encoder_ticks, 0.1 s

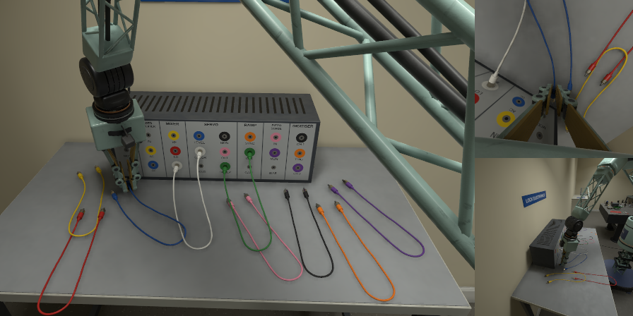R joints -40 56 90 -5 24 16, 745 581 37, 16 8 -98, -47 88 0, 11. Torso joints 236. Base. Camera -8 254 619, 84 2 -55, 3 -100 0
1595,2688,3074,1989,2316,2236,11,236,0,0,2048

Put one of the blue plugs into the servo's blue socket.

1606,2656,3103,1988,2326,2258,0,236,0,0,2048
